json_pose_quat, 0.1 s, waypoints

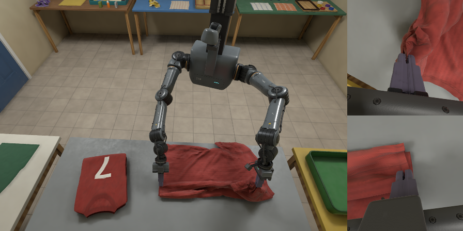R 838 -78 810, 69 25 -68, 35 -94 0, 2. L 710 427 940, 36 11 -93, -87 -33 -38, 3. Base. Camera 1210 144 1937, -61 -22 -76, -34 94 0
{"right": {"position": [0.838, -0.078, 0.810], "rotation": [0.069, -0.903, -0.162, -0.393], "gripper": 0.002}, "left": {"position": [0.710, 0.427, 0.940], "rotation": [0.152, -0.807, 0.559, -0.117], "gripper": 0.003}, "base": [0.000, 0.000, 0.000]}

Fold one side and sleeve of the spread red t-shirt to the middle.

{"right": {"rotation": [0.065, -0.904, -0.159, -0.392]}, "left": {"position": [0.728, 0.431, 0.958], "rotation": [0.181, -0.795, 0.561, -0.142], "gripper": 0.001}}
